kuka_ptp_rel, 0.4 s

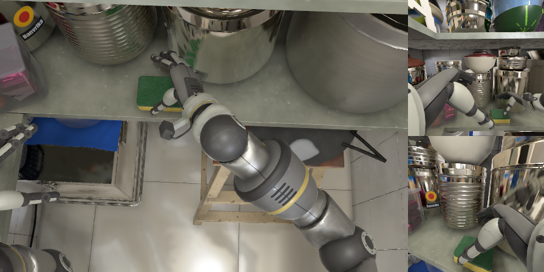R joints 74 5 -49 87 27 -60 70, 706 151 1080, 18 67 -72, 97 0 24, 81, tips 13 -10 103, 18 89 104, 3 90 105, -11 90 102, -24 88 86. L joints 59 23 28 137 54 -111 45, 516 275 1244, 52 -60 -61, -85 -32 -42, 81, tips 13 10 103, 18 -89 104, 3 -89 105, -11 -90 102, -24 -88 86. Torso joints 218. Camera 402 39 1825, 27 2 -96, 5 -100 -1

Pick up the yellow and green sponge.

R: PTP_REL {A1 -0.80, A2 -1.15, A3 -1.95, A4 -3.24, A5 -1.62, A6 3.48, A7 0.84}
